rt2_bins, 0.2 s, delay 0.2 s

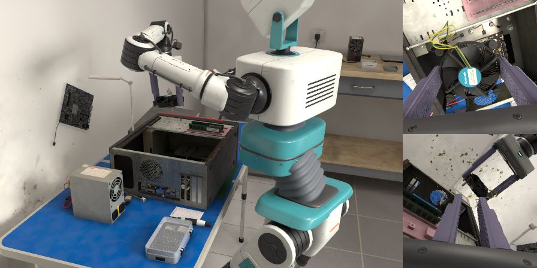R 491 -117 303, -22 98 2, 81 17 56, 26. L 476 94 302, -12 -2 -99, -96 -24 13, 91. Base. Camera -555 1032 739, 63 -68 -38, -73 -68 1

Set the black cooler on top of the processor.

0 137 158 116 137 92 127 202 120 140 130 126 133 122 115 128 128 128
